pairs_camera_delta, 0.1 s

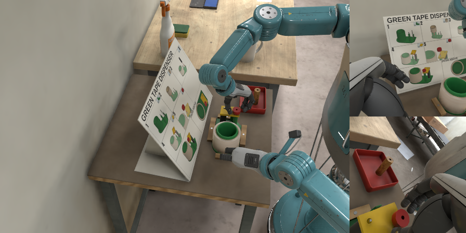R 218 -25 1235, 4 70 71, 95 -25 20, 37, tips 15 21 124, 24 73 125, 6 72 125. L 199 113 1007, 14 11 98, 98 13 -16, 84, tips 15 3 124, 21 -96 125, 4 -96 125. Base. Camera 989, -3 -69 -72

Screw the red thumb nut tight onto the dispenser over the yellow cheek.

R: position x=-1 y=+0 z=+1 rotation rx=+0.4 ry=-10.6 rz=-9.8 thumb thumb_x=+0 thumb_y=+0 thumb_z=+0 index index_x=+0 index_y=+0 index_z=+0 middle middle_x=+0 middle_y=-1 middle_z=+0 | L: position x=+0 y=+0 z=+0 grip=+1 thumb thumb_x=+0 thumb_y=+1 thumb_z=+0 index index_x=+0 index_y=+0 index_z=+0 middle middle_x=+0 middle_y=+0 middle_z=+0 | base forward=+0 left=+0 turn_left=+0.0
